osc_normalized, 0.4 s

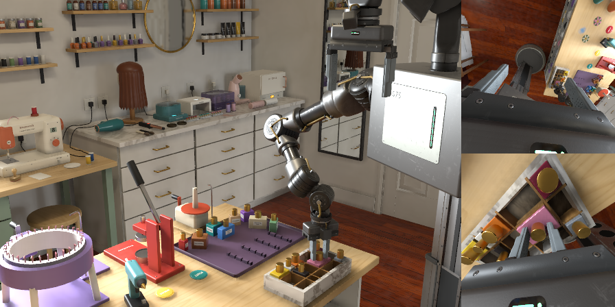R 182 -325 76, 0 0 -100, -100 2 0, 35. L 400 149 724, 0 0 -100, 45 -89 0, 110. Base. Camera 981 989 881, -33 -90 -28, -94 35 -1

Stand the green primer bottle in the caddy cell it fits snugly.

[0.000, 0.001, 0.072, 0.000, 0.000, 0.000, 0.28, 0.000, 0.000, 0.000, 0.000, 0.000, 0.000, -1.00, 0.000, 0.000, 0.000]
